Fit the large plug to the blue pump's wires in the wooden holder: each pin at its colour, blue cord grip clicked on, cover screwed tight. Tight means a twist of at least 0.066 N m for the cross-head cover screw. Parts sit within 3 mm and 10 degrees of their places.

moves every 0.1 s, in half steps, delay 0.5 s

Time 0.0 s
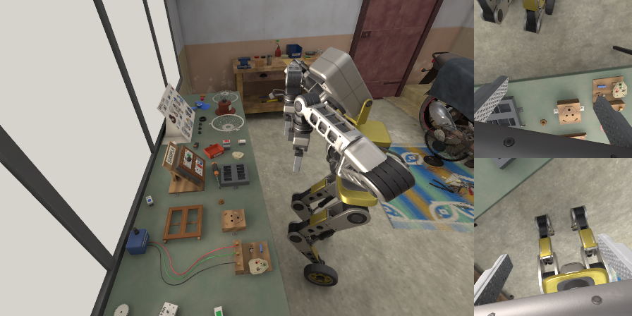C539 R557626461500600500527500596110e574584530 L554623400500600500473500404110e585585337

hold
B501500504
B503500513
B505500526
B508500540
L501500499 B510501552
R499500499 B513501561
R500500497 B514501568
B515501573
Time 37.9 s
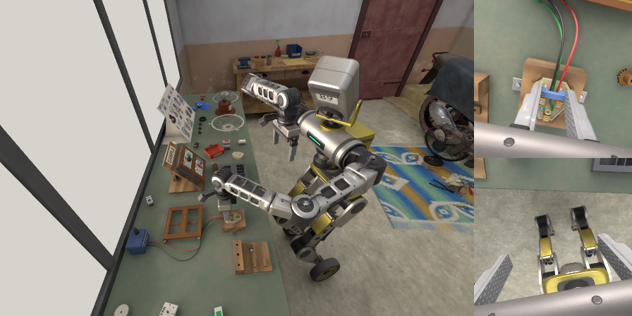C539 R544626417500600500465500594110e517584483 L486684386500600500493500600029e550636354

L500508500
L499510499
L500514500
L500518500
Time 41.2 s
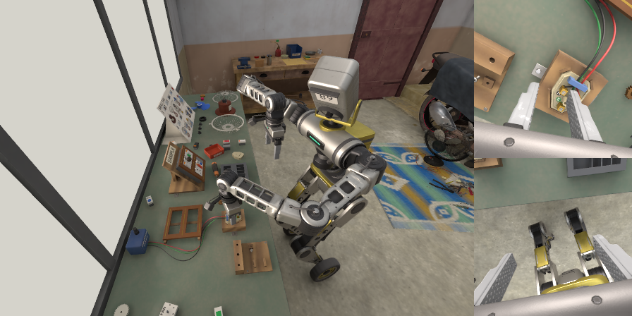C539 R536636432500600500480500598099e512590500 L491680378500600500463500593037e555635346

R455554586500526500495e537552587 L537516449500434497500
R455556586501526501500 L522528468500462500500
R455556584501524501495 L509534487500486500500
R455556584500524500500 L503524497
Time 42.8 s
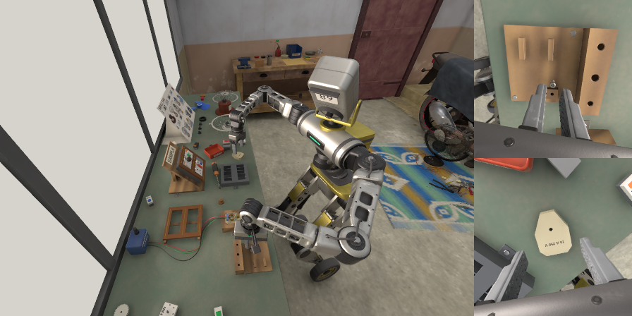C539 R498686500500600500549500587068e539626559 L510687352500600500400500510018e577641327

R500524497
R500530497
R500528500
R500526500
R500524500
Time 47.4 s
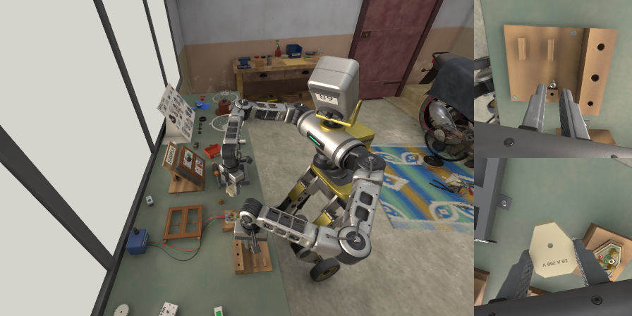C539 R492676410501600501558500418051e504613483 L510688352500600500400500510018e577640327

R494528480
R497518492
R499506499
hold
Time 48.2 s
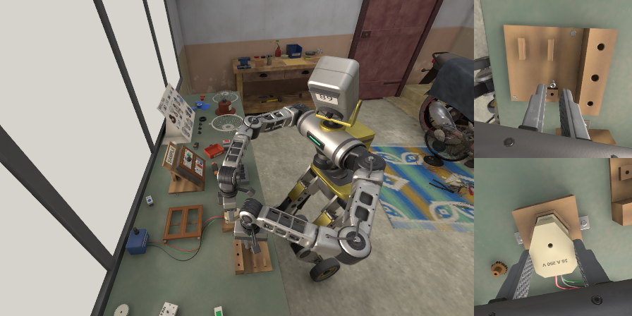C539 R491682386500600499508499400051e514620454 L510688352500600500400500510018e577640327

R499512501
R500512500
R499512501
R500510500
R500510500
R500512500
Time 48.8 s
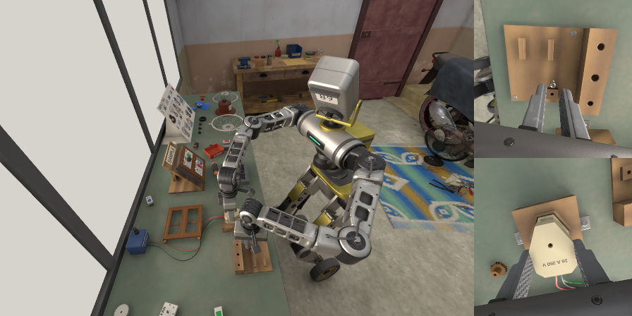C539 R491683386500600500508500400051e515620454 L510688352500600500400500510018e577640327

R500512500
R500512500
R499510499
hold
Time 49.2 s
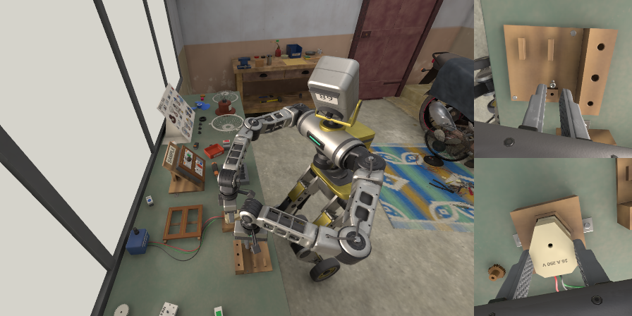C539 R491685386500600501509501400051e515622453 L510688352500600500400500510018e577640327

hold
L500510500
L500518500
L500524500
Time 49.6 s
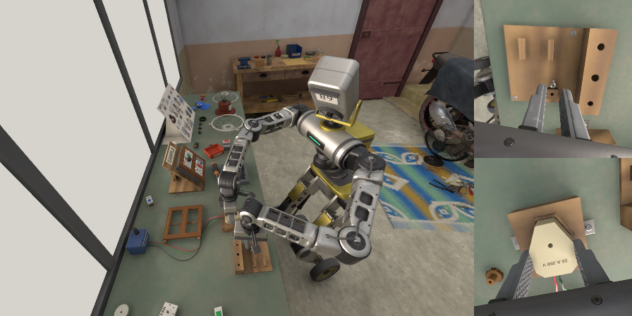C539 R491687386500600501509501400051e515623453 L510688352500600500400500510018e577640327

L500524500
L500522500
L499518499
hold
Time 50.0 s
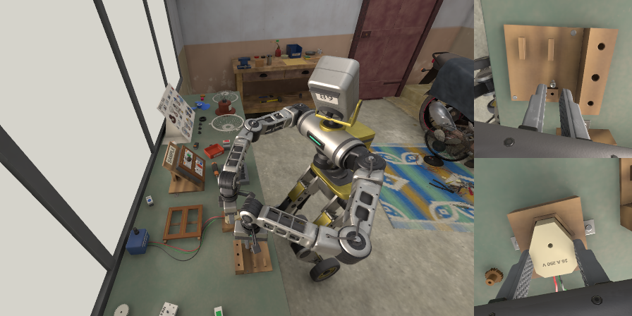C539 R491688386500600500509500400051e515623453 L510688352500600500400500510018e577640327

hold
hold
L500500500500500500482
hold
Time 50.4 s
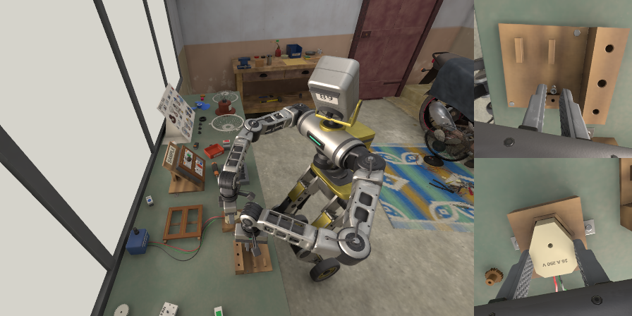C539 R491688386500600500509500400051e515623453 L510693353500600500400500510018e578642327

L499502499
hold
hold
hold
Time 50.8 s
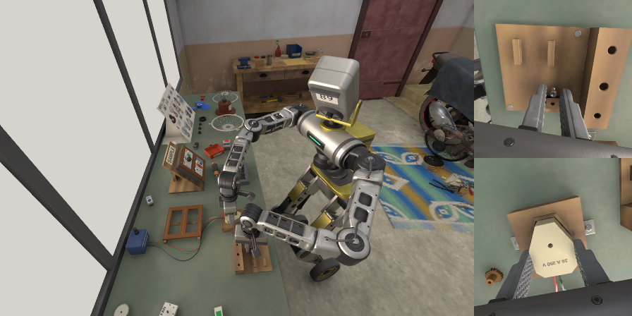C539 R491688386500600500509500400051e515623453 L510694352500600500400500510018e578643327

hold
R499500499500500500500
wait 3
R500502500500500500510
R500502500500500500508
hold
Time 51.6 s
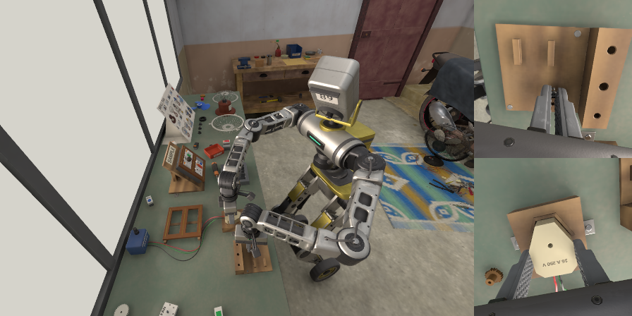C539 R491688386500600500509500400051e515623453 L510694352500600500400500510007e578643327

R500500500
R500498500 L500500500
R500480500 L500488500
R499458501 L500470500
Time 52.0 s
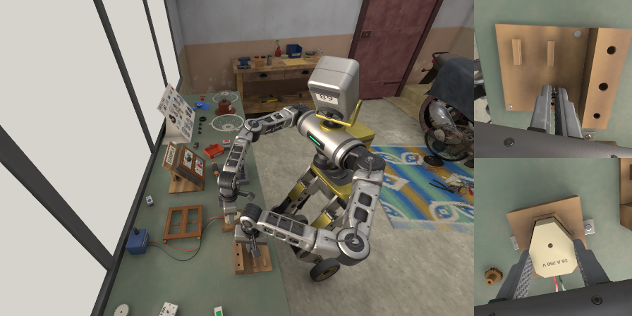C539 R491688386500600500509500400059e515623453 L510694352500600500400500510007e578643327

R497440509 L499448501
R496438519500498500500 L500436503
R490446537500478500500 L493438516500492500500
R482458560500452500486 L485450533500478500500
R474476583500434500500 L472470559500462500500
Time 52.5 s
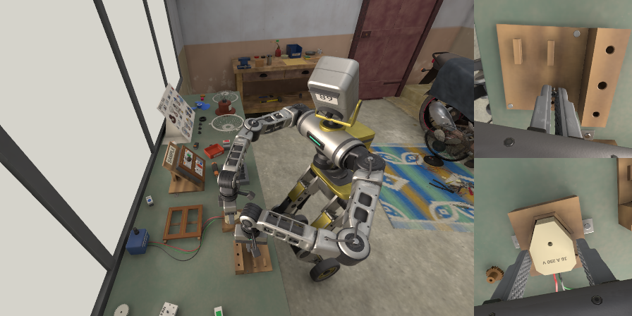C539 R491685386500600500509500400059e515622453 L510692352500600500400500510007e578643327

R469492600501426499480 L462486582500446500500
R468498607501422499500 L456498596500436500500
R468500610500420500492 L456500599500434500500
R468500610500420500500 L460502589500440500500
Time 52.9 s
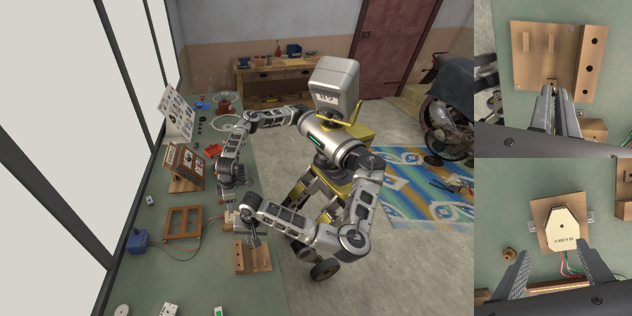C539 R489673392500600500520500402059e513615458 L509680355500600500400500505007e576638327

R468502610500422500493 L467504573500450500500
R468502607501422499500 L477512547501466501500
R468502607501420499492 L488520524501484501500
R471506601500422500500 L497518509500494500500
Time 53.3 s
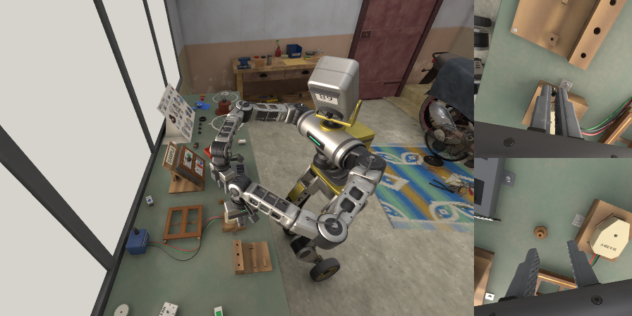C539 R482671413500600500568500427028e505613478 L501677372500600500406501465007e564637336

R473514593500426500500
R478538570501446501500e510516548 L499500501
R487564543503472500500e505522527
R495564520501490499500
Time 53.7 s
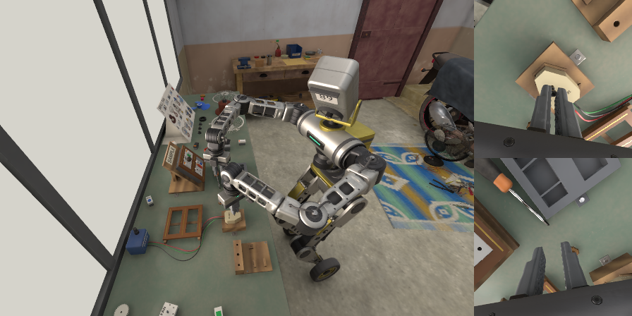C539 R476671433500600500595500470022e503614500 L495678385500600500421500439007e555637347

R497548509
R499526501
hold
hold
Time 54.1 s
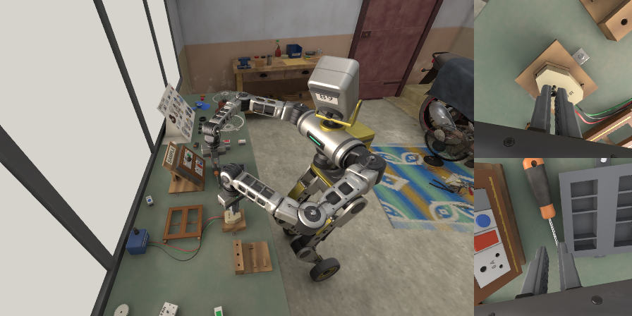C539 R470675453499600499598501520014e506617515 L494680386500600500422500437007e554638348

hold
hold
hold
L500504500
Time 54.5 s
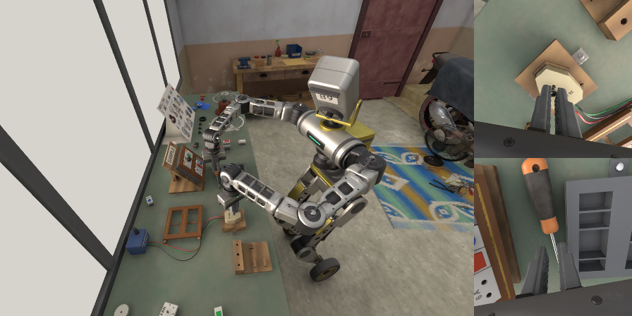C539 R469685455500600500597500524014e506622517 L494680386500600500422500437007e554638348

L500508500
L499510501
L499510501
L500510500
L500512500
L500510500
L500510500
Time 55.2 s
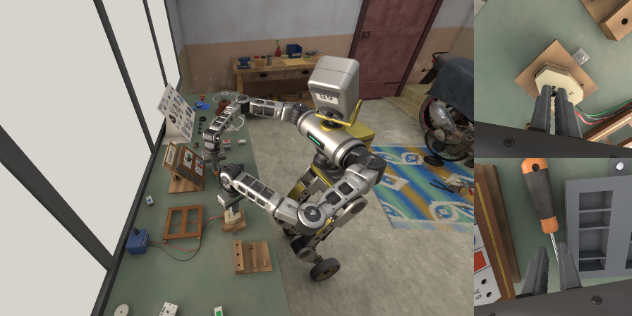C539 R469685455500600500597500524014e506622517 L494681386500600500422500437007e554639348

L500506500
hold
L500500500
hold
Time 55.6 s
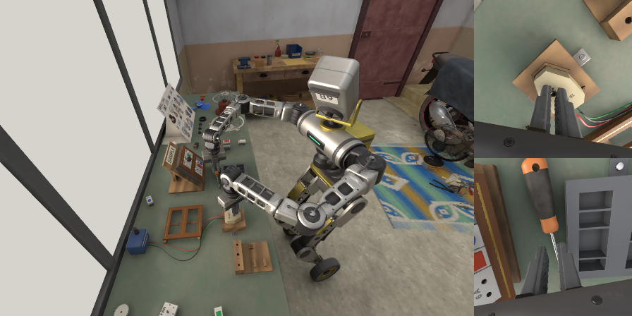C539 R469685455500600500597500524014e506622517 L494683386500600500422500437007e554640349

hold
hold
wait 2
R500516497 L500500500500546500500
R501532496 L503500500500592500500
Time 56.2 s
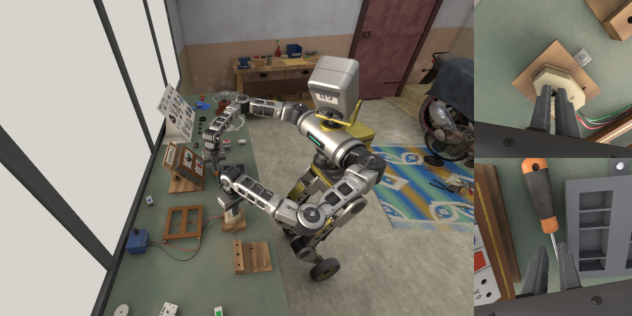C539 R469685455500600500597500524014e506622517 L494684386500600500422500437007e554640349

R501540496 L501500499500610500500
R501540499 L501500499500610500500
R500538500 L501500499500610500500
R499534501 L501500499500612500500
R500518500 L500500500500612500500
R500506500500498500487 L500500500500612500500
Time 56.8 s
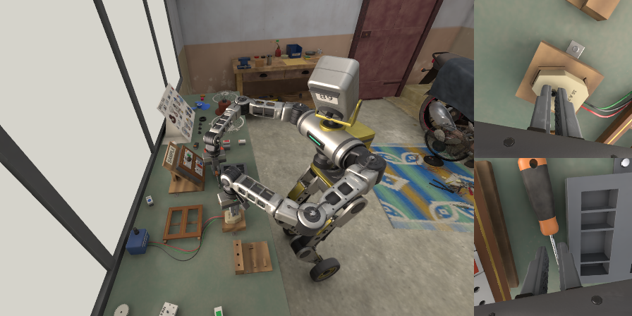C539 R469688455500600500597500524014e505623516 L494684386500600500406500465007e554639348

L501500499500612500500
R500500500500500500500 L500500497500610500500
L499500499500610500500
L499500499500612500500
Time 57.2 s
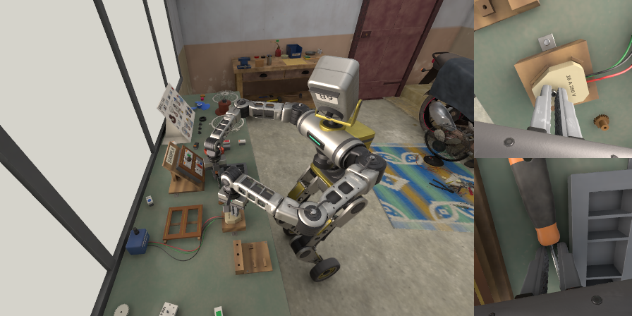C539 R469696455500600500597500524014e505627515 L494684386501600500411500545007e554637348

L499500499500612500500
L499500499500612500500
L500500500500612500500
L500500500500612500500
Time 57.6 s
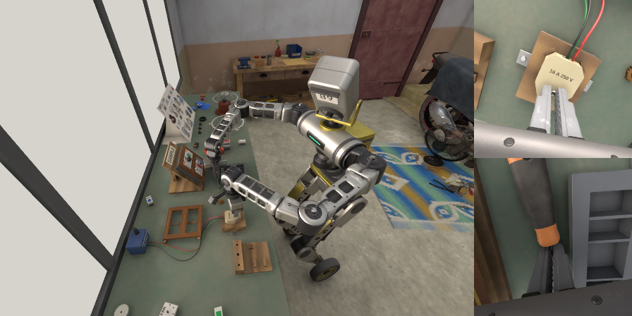C539 R469697455500600500597500524004e505627515 L494684386500600500482501598007e554636347

L499500499500612500500
L497500500500610500500
L499500501500610500500
L499500501500612500500
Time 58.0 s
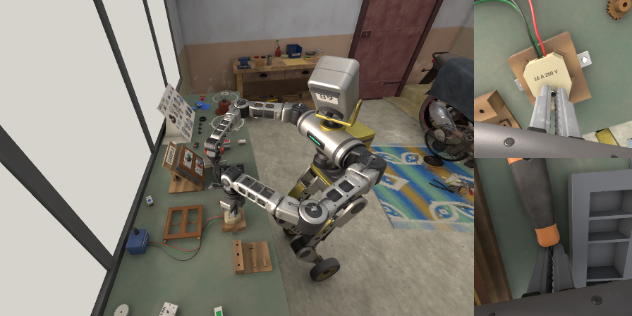C539 R469697455500600500597500524004e505627515 L494684386500600499560500580007e554635347

L499500501500612500500
L499500501500612500500
L499500501500612500500
L499500501500612500500
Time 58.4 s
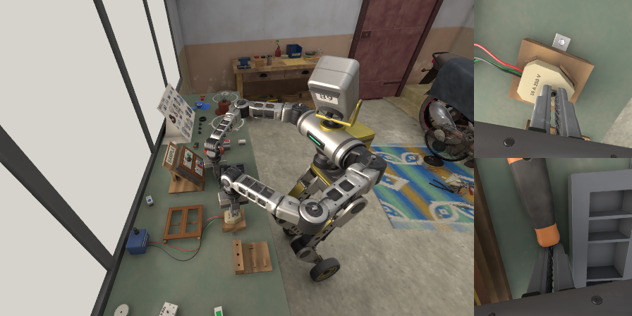C539 R469697455500600500597500524004e505627515 L494684386500600500599500511007e555633347

L499500501500612500500
L500500503500612500500
L501500501500612500500
L500500500500604500500
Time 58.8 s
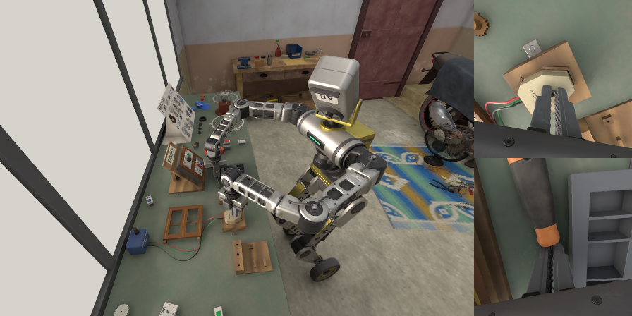C539 R469697455500600500597500524004e505627515 L494684386499600500576500434007e555633347

L500500500500566500500
hold
hold
hold
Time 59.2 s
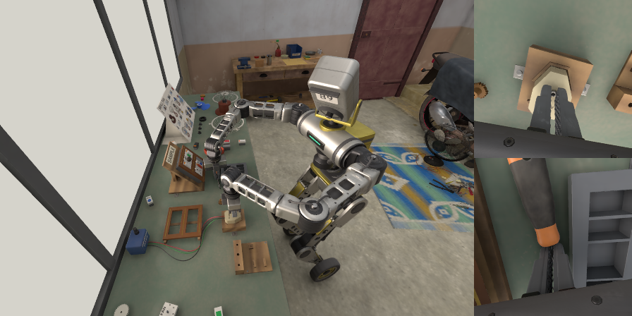C539 R469697455500600500597500524004e505627515 L494684386500600500503500400007e554632347

L500500500500500500510
L500500500500500500509
hold
hold
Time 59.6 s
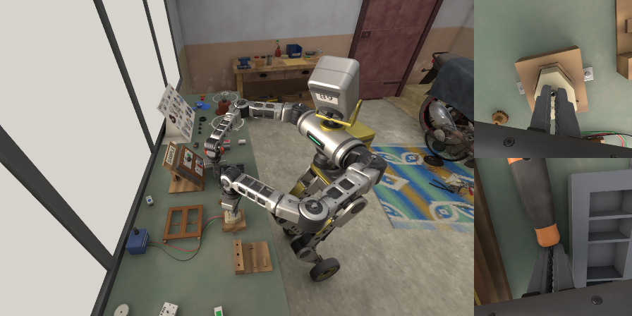C539 R469697455500600500597500524004e505627515 L494684386500600500464500407007e554632347

R500490500 L500486500
R500476500 L500462500
R501450499 L508450500498486496500
R503422497 L524458495497462489500
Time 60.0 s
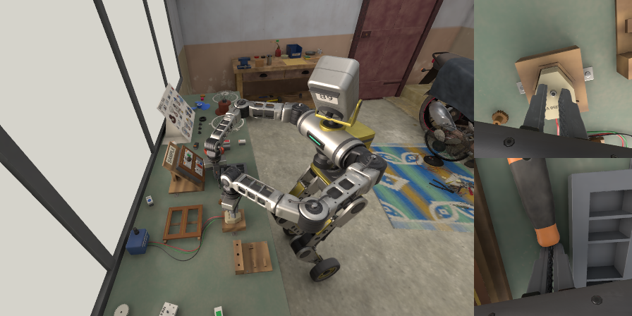C539 R469697455500600500597500524004e505627515 L494684386500600500464500407016e554632347

R507410490503508500500 L539460493497436480500
R515420478507524501500 L549446491499416472500e504464496
R522440474514544500500 L556434493503404467513e514448485
R523458472520562499500 L556430495507400469500e530442471
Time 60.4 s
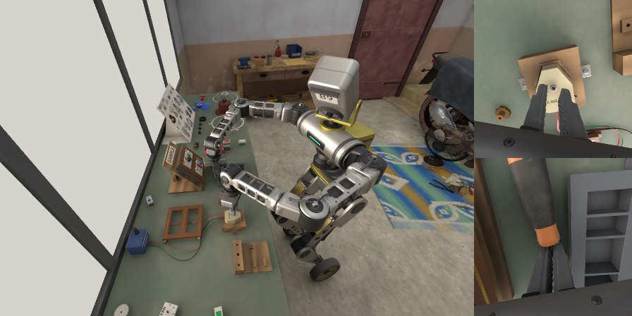C539 R469694455500600500597500524004e505626516 L494679386500600500466500406016e554630347

R527470471524574498500 L557430498515400470505e538458459
R533478465525578494500 L554430501520400472500e553478446
R537480461522578491500e496484428 L548430501525400477505e567490434
R538480459522578488500 L545428501528400482500e585494429
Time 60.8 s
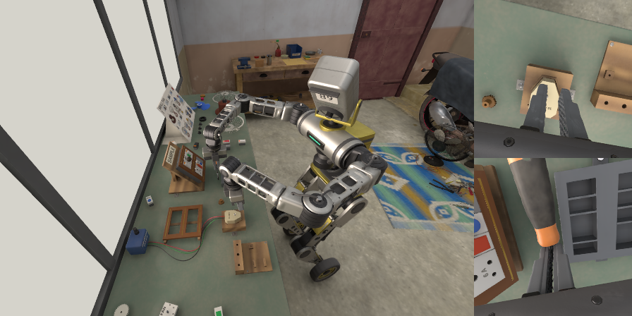C539 R471678452500600502599500517004e505619515 L501670385513599502507501400016e555624346

R538480456519578485500 L541428503531400488505e600500429
R541482453516578483500 L534432505534400493500e614500434
R541480451514578480500 L520440514530400498500
R541480451512578478500 L505452527521398501500
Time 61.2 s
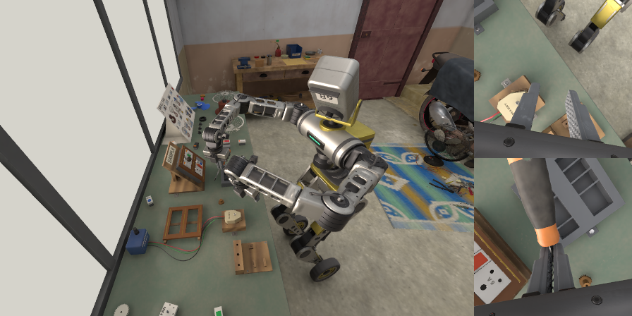C539 R478670445509598519591499459004e504614502 L515653385524592531578501438039e563615338

R539480449508578477500 L490468540514404502500
R539480446503578476500 L480484547509418503500
R536480444499578475500 L479494543503438500503
R534480444496578475500 L483498530501460499500
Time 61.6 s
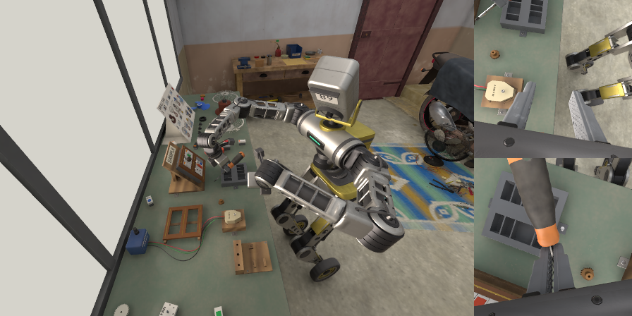C539 R487666435532592520554500416004e504613488 L522638386494580560600501508044e584614323

R532478445494576478500 L489500514500476500500
R528480447492572479500 L496502504500490500500e499486504
R521484457491558483500
R513488471493540490500 L500500500
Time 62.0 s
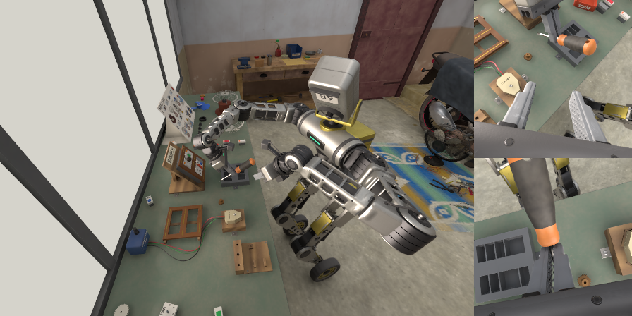C539 R495662424554584500499500400004e504615485 L520633395455575550575500567044e597610320

R508494483496522496500
hold
R500500500499502499500
R499500501
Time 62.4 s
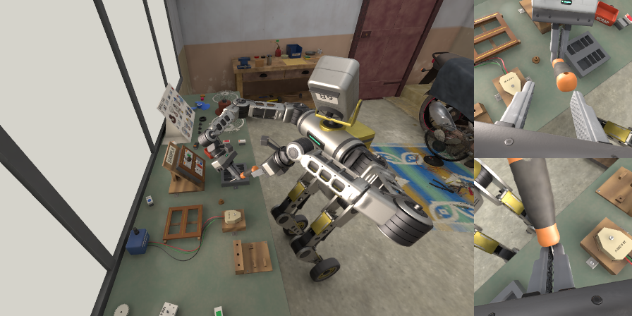C539 R502657413558574465448500415004e503616495 L518633397449575542564500577047e594605322

hold
L497506503
L490516507
L483526515501498501500
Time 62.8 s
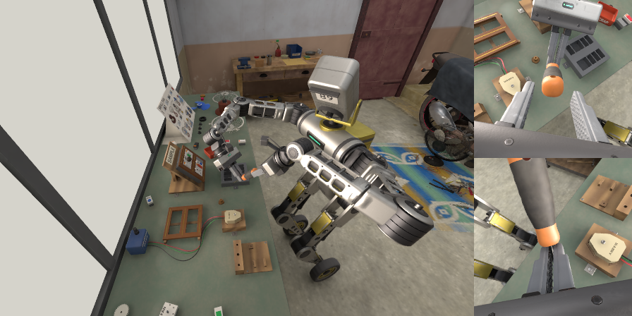C539 R504656409554571455436500423004e503617500 L518632397449575543564500577047e595605322

L478532518
L478534521
L481528518
L488520510
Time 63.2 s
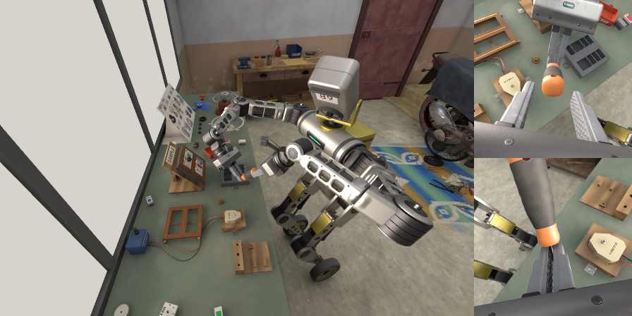C539 R504656410555570455436500423004e503617500 L518633398449575543564500577047e594605322

L494508503501498501500
hold
L500500500
hold
